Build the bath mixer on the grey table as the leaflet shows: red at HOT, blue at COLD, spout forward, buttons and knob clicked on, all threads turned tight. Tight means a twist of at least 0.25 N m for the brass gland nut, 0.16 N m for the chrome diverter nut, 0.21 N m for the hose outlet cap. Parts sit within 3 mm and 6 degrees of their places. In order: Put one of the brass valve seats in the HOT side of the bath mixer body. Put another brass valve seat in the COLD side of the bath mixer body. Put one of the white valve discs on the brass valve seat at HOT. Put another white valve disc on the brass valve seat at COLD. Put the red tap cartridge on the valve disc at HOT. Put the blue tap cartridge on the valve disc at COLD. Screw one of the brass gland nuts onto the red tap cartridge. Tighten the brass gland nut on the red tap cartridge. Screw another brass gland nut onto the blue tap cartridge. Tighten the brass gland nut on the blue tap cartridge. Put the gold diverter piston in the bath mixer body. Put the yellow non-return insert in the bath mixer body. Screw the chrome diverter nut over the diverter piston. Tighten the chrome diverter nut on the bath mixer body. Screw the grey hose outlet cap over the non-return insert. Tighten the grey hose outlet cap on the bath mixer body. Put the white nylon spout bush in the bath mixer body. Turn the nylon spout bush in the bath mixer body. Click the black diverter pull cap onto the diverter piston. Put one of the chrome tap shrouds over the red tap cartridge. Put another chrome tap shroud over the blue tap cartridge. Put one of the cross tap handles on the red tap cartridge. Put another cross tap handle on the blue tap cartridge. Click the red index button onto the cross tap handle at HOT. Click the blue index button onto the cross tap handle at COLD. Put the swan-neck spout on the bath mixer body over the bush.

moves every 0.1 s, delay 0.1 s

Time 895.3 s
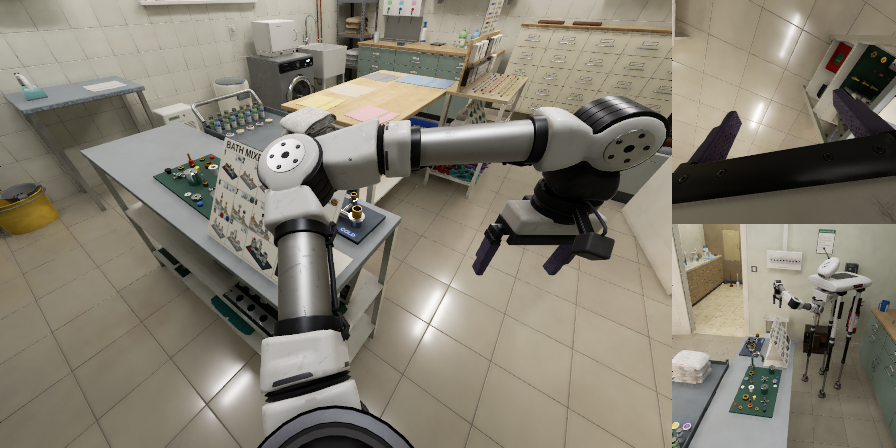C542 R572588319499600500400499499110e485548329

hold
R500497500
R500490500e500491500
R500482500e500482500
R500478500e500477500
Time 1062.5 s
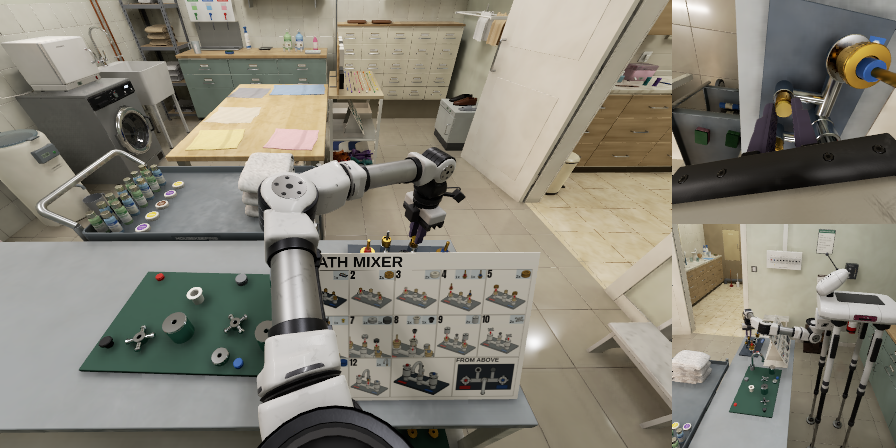C542 R554632381499600500537501407019e479565332

hold
hold
R500500500500500500514
hold
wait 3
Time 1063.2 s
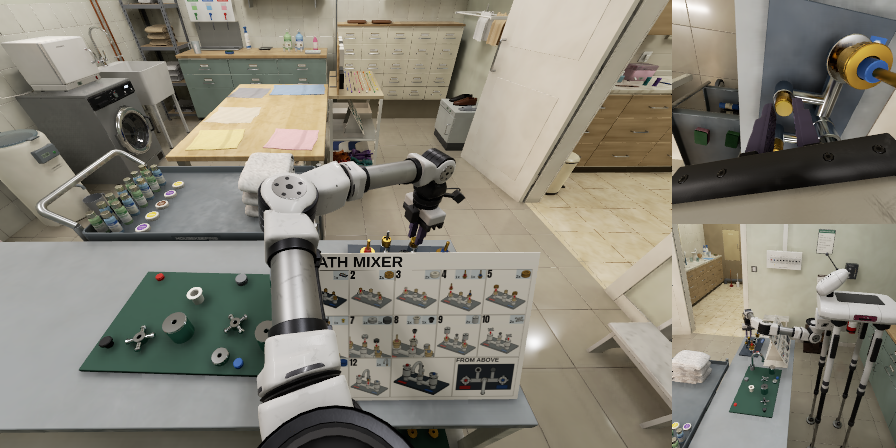C542 R554632381499600500537501407029e479565332

hold
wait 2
R500492500500500500515
R497482499
R488468495
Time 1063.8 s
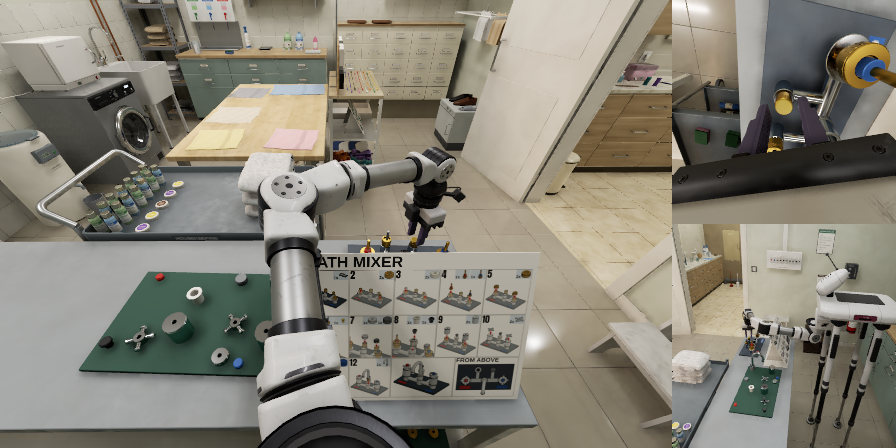C542 R554630381499600500537501407033e479564332

R476460489500498500500
R462460483500494500500
R450468477499489500500
R443479474499483500500
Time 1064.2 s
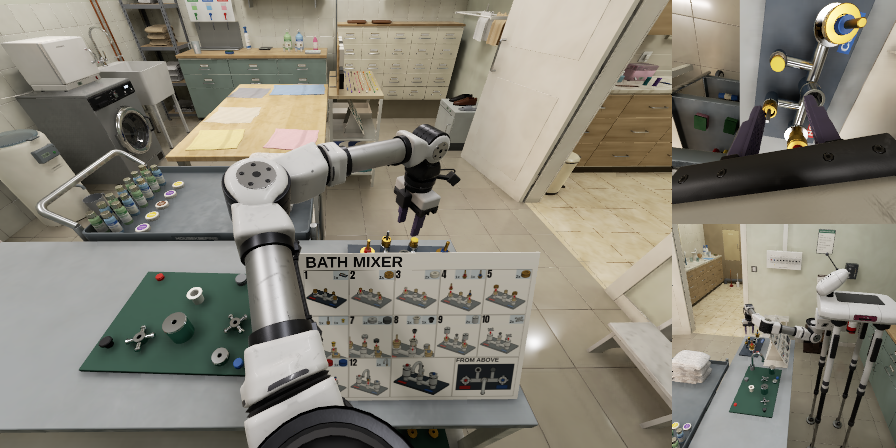C542 R542616376499600501542501409048e470556328

R440486473499478500500
R440490471499475500500e447489462
R439491470499473500500e447502461
R440492469499472500500e449506458
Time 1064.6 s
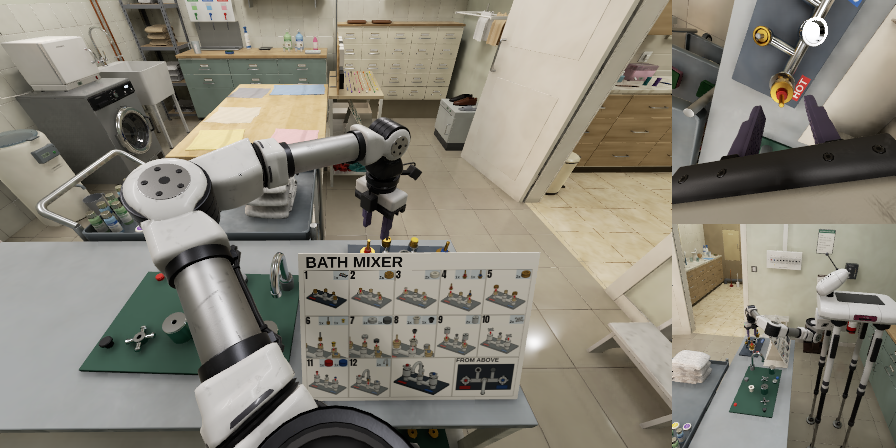C542 R519610365499600500567501426048e449550314

R440493469499471500500e454500452
R441492467499472500500e459493446
R442492465499472500500e464491442
R443492463499472500500e468492439
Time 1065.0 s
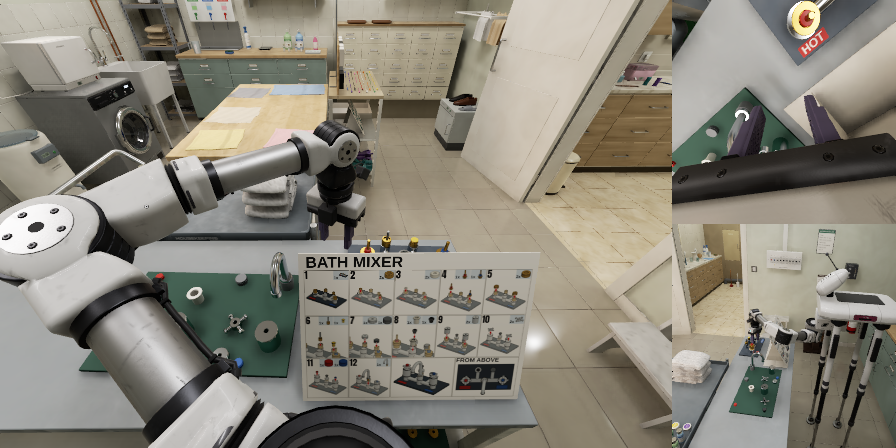C542 R495606351500600500591500457048e429550295

R444493462499472500500e473493436
R445492461499472500500e478495434
R446492460500472500500
R447492459500472501500
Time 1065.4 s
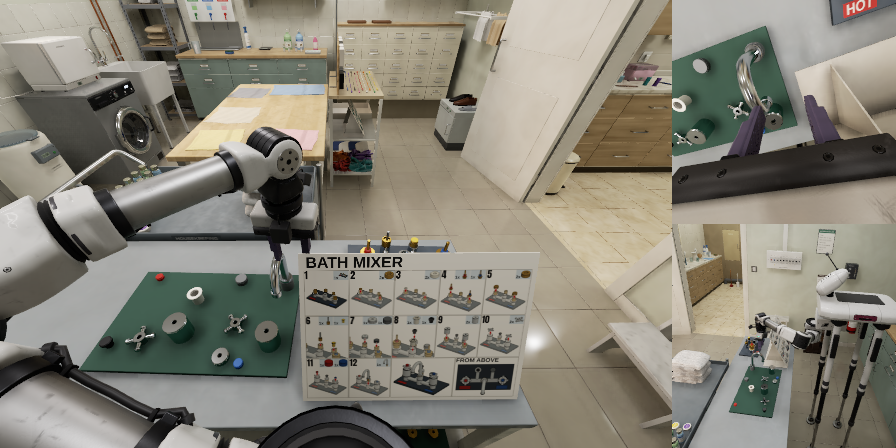C542 R473603336500600500600500495048e418547269

R447494457499472500500
R448499457499474500500
R450508457499477500500
R455523462499483500500
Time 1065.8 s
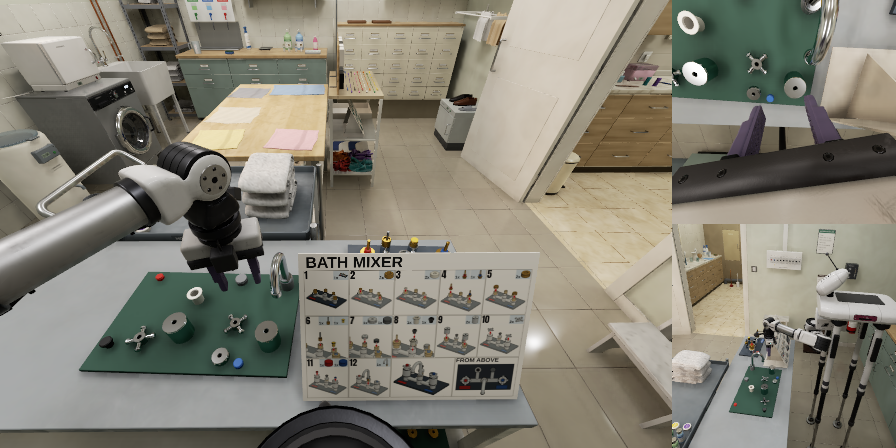C542 R452602318500600500595500532048e415547240

R461538467499489500500
R472550477500494501500
R482555485
R491547493
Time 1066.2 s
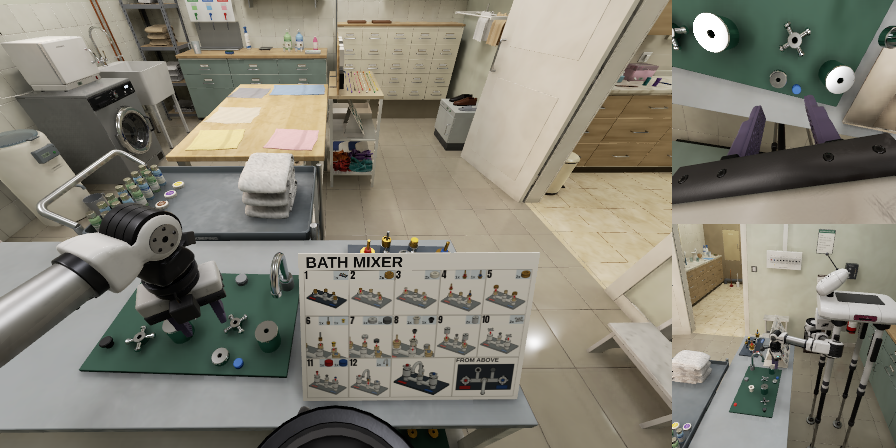C542 R438618306500600500589500546048e416555220

R496534497
R499518499500500500500
hold
hold
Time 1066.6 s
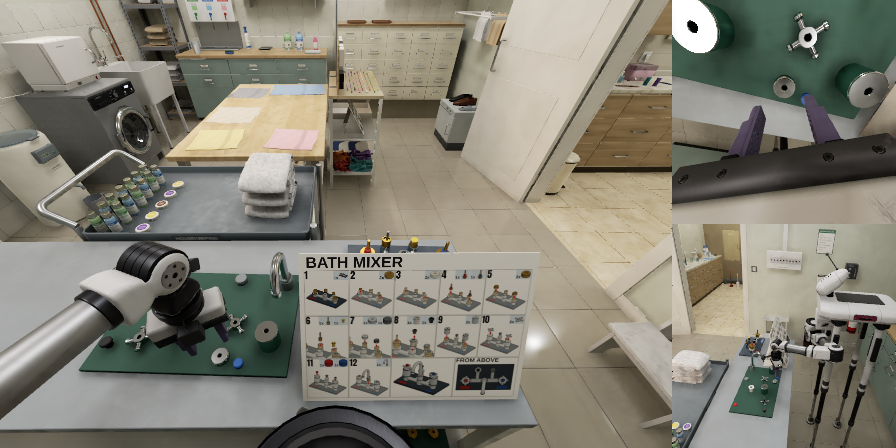C542 R436630305500600499589500546048e414562218

hold
R500508501
R500518501
R500527501
R500530501
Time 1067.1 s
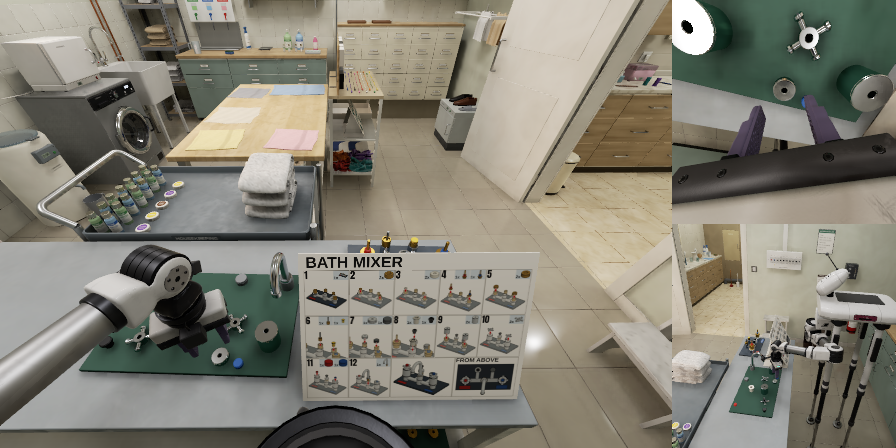C542 R436633305500600500589500546048e414563219

R500528501
R500523500
R500517500e498513501
R500513500
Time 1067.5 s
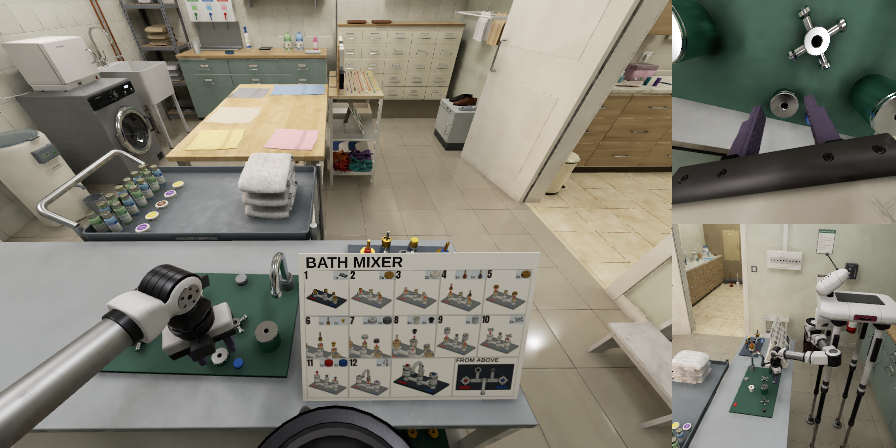C542 R436644305500600499589500545048e413569221

hold
R500503500
R500500500
hold
hold
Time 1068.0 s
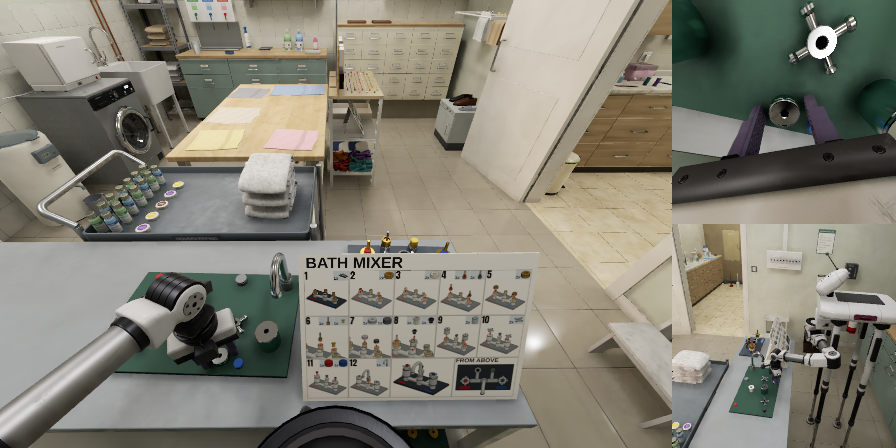C542 R436648305500600500589500545048e412572221

R500500500500500500480
hold
hold
hold
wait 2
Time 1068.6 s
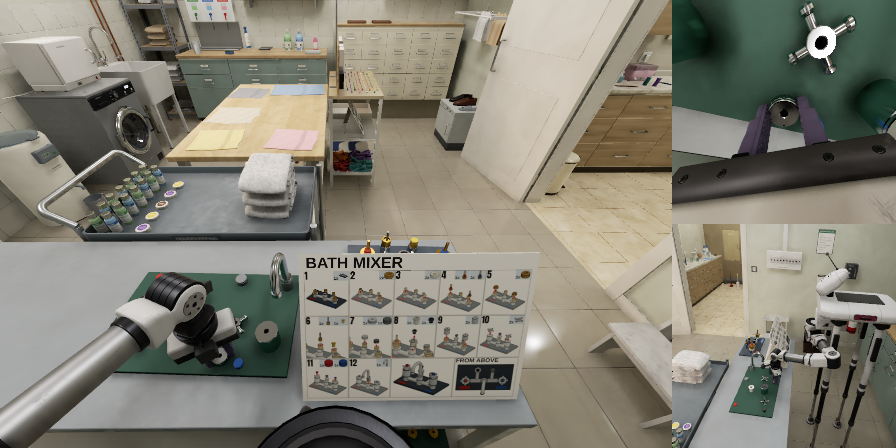C542 R436648305500600500589500545033e412572221

R500496500500500500493
R500489500500500500504
R500477500
R501463501
R503450503
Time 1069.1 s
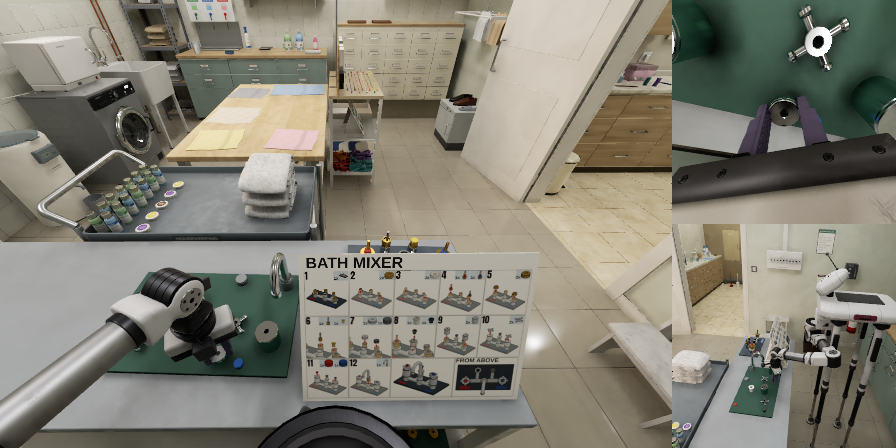C542 R436644305500600500589500545033e413569220

R506441506
R510438510500499500500
R516439516500497500500
R523446524500493500500
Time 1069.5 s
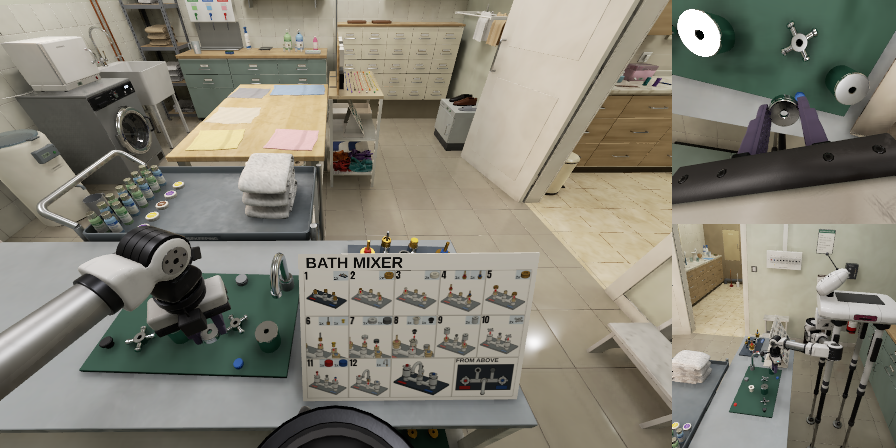C542 R439621308500600500589500546033e415558221

R531455533499489499500e499478546
R538470541499484499500e496490558
R543487546500481499500e496499566
R545500547501480500500e501502570
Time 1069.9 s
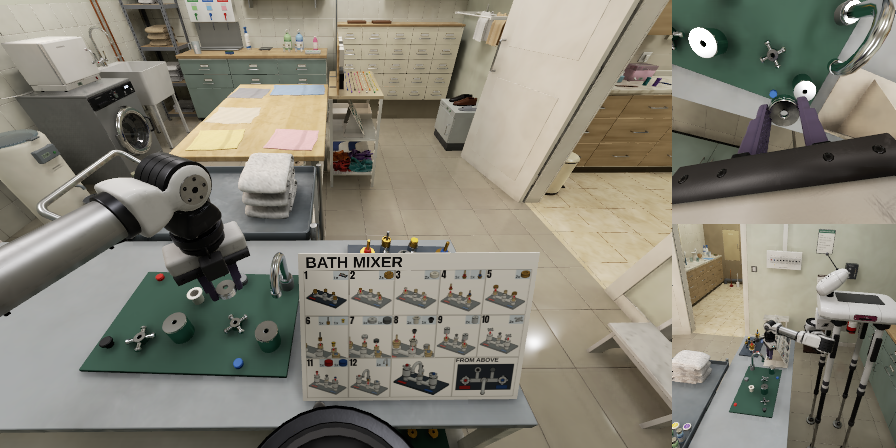C542 R450603320500600499581501559033e414548238

R546506547501480500500e507500568
R548509545501480500500e510508568
R549509544501479500500e516506567
R551510542500479500500e523500563
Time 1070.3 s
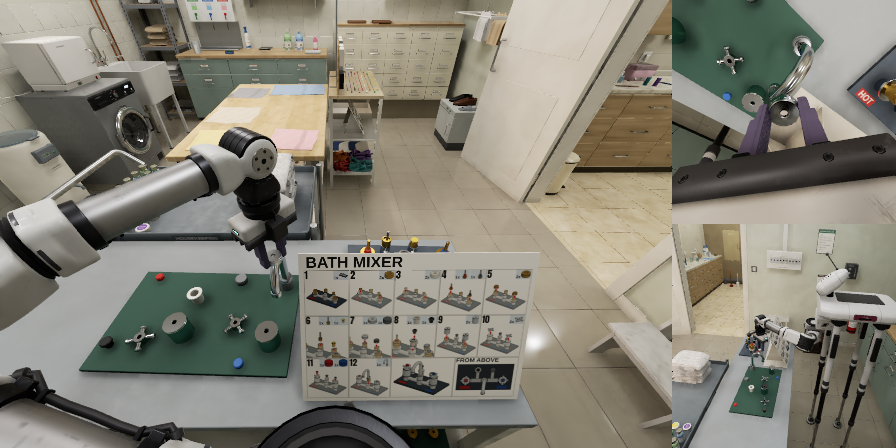C542 R468604339499600500562501579033e416549266

R552509541500479500500e529495559
R553510538501480500500e530509559
R554509537501480500500e532512556
R555511535501480500500e538507552
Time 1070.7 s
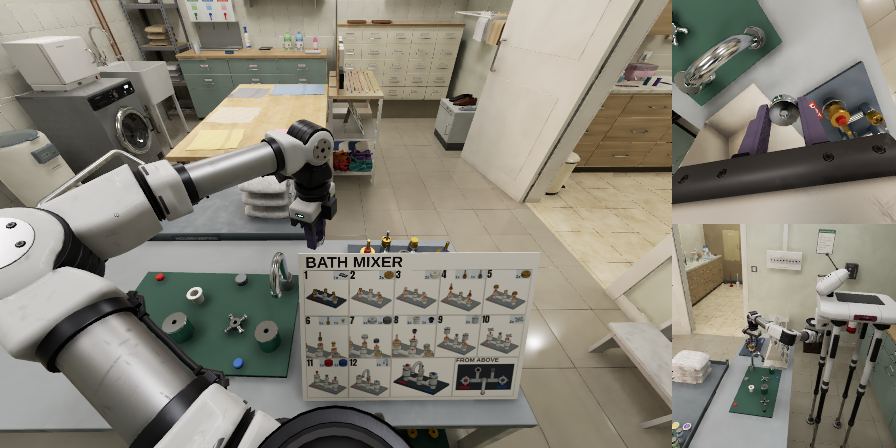C542 R489607356499600499536501593033e427550291

R556510533501479500500
R557511532501481500500
R557512531500483500500
R555517530500488500500
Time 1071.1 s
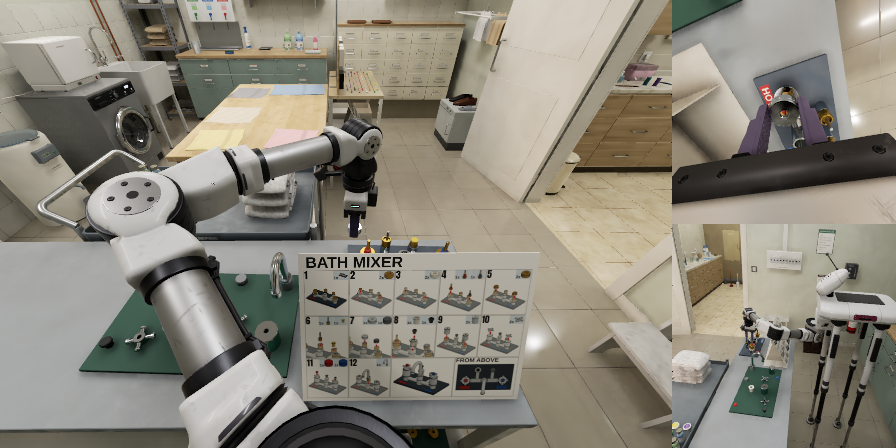C542 R512612369499600500509500600033e444551311

R551522528501492500500
R538526522
R521526512
R506521505
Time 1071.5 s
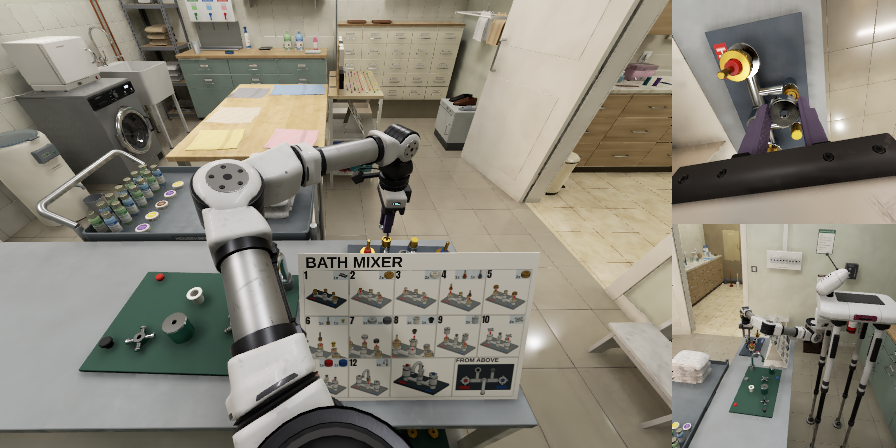C542 R532620380498600499496501600033e463555325

R500511501
hold
R499500500500499500500
hold
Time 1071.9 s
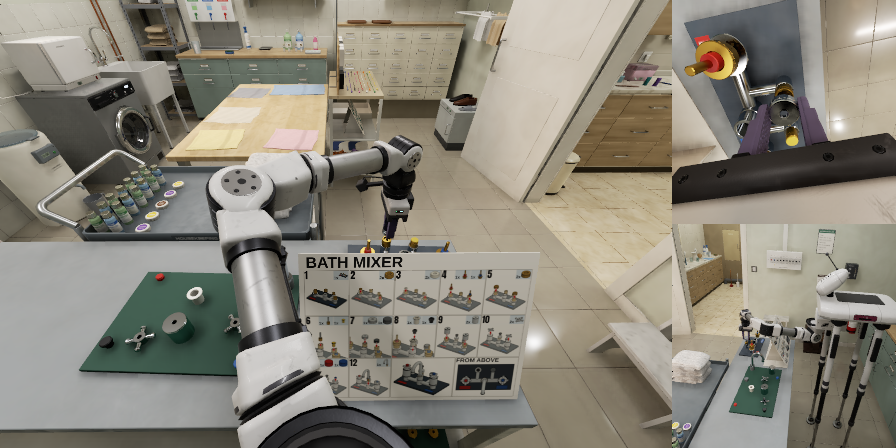C542 R534625381499600500496500600033e464558326

hold
R500505500
R500511500
R500516500
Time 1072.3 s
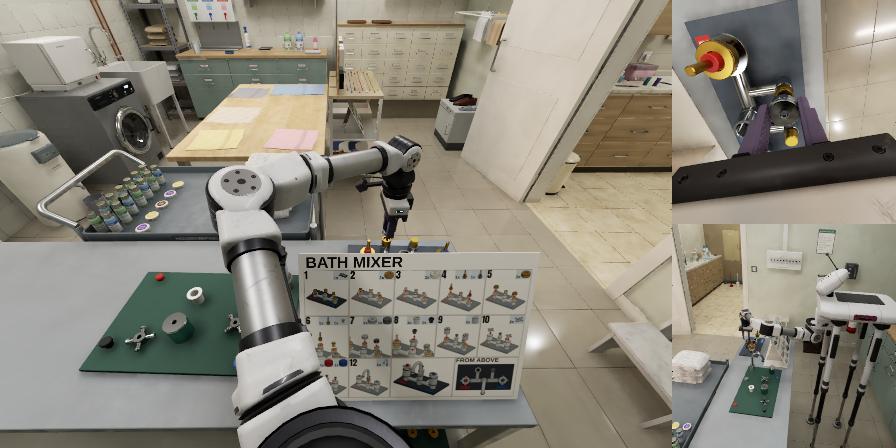C542 R534626382499600500495500600033e464559326

R499515500
R500513500
R500510500500503500500
R500506500500514500500
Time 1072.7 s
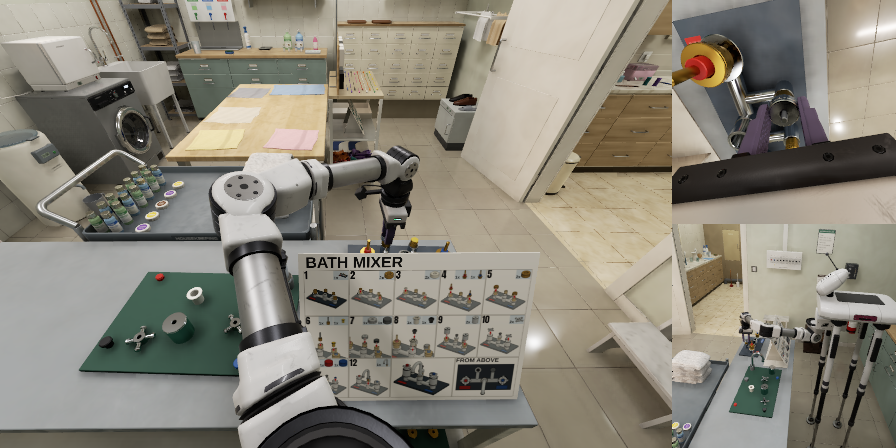C542 R533632382499600500495500600033e464561327

R500502500500528500500
R499500500500543500500
R499500501500553500500
R499500501500558500500e497512501
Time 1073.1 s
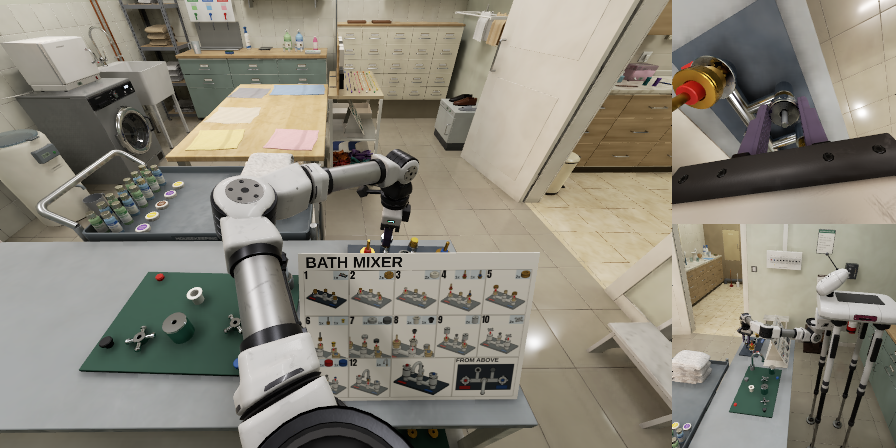C542 R534633382499600500530500595033e464563327

R500500501500560500500
R500500501500560500500
R500500501500559500500
R500501501500559500500
